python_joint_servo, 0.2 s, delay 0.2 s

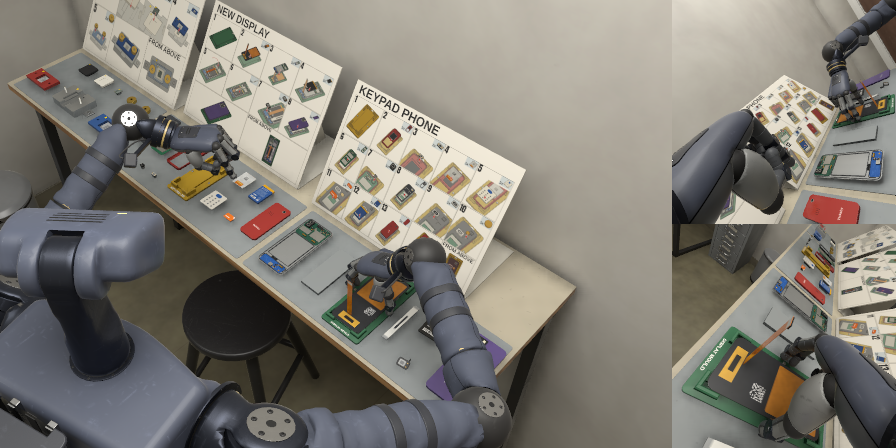R joints 66 43 -70 89 94 -61 -37, 565 -133 21, 2 1 -100, 27 96 2, 81, tips 15 -1 124, 24 95 125, 6 94 125, -10 40 64, -22 39 58. L joints 45 40 -16 83 105 -74 -53, 602 215 166, 21 -53 -82, -30 76 -58, 0, tips 21 -44 81, 18 -48 125, 6 -44 74, -10 -40 66, -22 -39 60. Torso joints 652. Base. Camera -264 -514 1177, 60 34 -72, 49 -87 0
right.servo_j([1.160, 0.747, -1.226, 1.550, 1.640, -1.059, -0.651])
right.gripper.move(0.081)
right.move_thumb(0.015, -0.001, 0.124)
right.move_index(0.024, 0.095, 0.125)
right.move_middle(0.006, 0.094, 0.125)
right.move_ring(-0.010, 0.040, 0.064)
right.move_little(-0.022, 0.039, 0.058)
left.servo_j([0.780, 0.689, -0.279, 1.441, 1.825, -1.295, -0.916])
left.gripper.move(0.000)
left.move_thumb(0.021, -0.044, 0.081)
left.move_index(0.018, -0.048, 0.125)
left.move_middle(0.006, -0.044, 0.074)
left.move_ring(-0.010, -0.040, 0.066)
left.move_little(-0.022, -0.039, 0.060)
torso.move(0.652)
base.move(0.000, 0.000, 0.000)

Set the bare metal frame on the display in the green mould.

right.servo_j([1.239, 0.621, -1.250, 1.488, 1.613, -1.082, -0.562])
right.move_thumb(0.015, -0.002, 0.124)
right.move_ring(-0.010, 0.040, 0.065)
right.move_little(-0.021, 0.039, 0.060)
left.servo_j([0.779, 0.688, -0.279, 1.435, 1.827, -1.296, -0.921])
